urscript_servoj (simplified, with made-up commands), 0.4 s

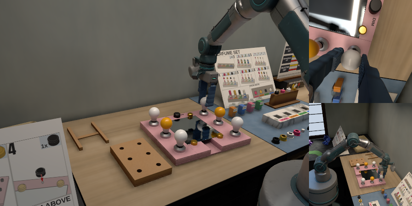R joints 7 45 83 1 52 83, 660 -78 86, 0 1 -100, 100 -1 0, 41. Torso joints 114. Base. Camera -196 572 514, 83 -40 -39, -42 -91 4
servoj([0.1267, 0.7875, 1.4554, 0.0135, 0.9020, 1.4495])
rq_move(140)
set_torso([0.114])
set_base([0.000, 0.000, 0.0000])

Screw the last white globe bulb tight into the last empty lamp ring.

servoj([0.1558, 0.7758, 1.4868, 0.0054, 0.8799, 2.4266])
rq_move(166)
